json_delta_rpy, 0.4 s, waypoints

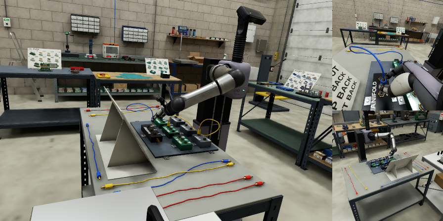R 127 -549 109, -35 -58 -73, -87 50 1, 3, tips 13 28 104, 13 50 105, 6 38 54, -8 36 48. Base. Camera 1202 -959 503, -87 39 -29, 38 92 8

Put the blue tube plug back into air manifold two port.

{"arm": {"position": {"x": -3.5, "y": -1.4, "z": -23.7}, "rotation": {"roll": -1.0, "pitch": 3.2, "yaw": 0.0}, "grip": 0.00, "thumb": {"thumb_x": 1.1, "thumb_y": 7.2, "thumb_z": -1.9}, "index": {"index_x": 0.7, "index_y": -6.2, "index_z": -1.8}, "middle": {"middle_x": 0.0, "middle_y": 0.1, "middle_z": -0.3}, "ring": {"ring_x": 0.0, "ring_y": 0.0, "ring_z": -0.1}}}
